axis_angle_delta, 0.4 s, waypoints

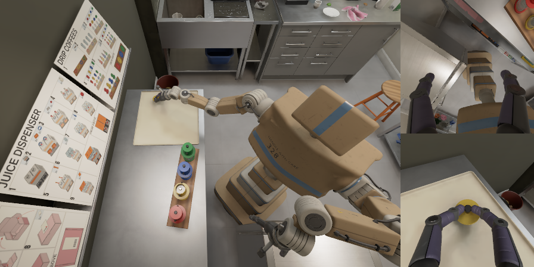R 278 -889 42, 31 -70 -64, -92 -40 0, 11, tips 0 -13 146, 0 15 147. L 383 142 359, 0 0 -100, 0 -100 0, 126, tips 0 75 146, 0 -74 147. Base. Camera 567 -12 1134, -29 -36 -89, -79 62 0

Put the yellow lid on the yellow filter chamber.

right position: 7.8 10.7 4.6; rotation: 0.00 -0.02 1.00 11.9; gripper: 0.0; thumb: 0.0 0.6 -0.2; index: 0.0 -0.9 -0.3
left position: 0.0 0.0 0.0; rotation: -0.99 -0.11 0.00 0.1
base: 0.0 0.0 0.0
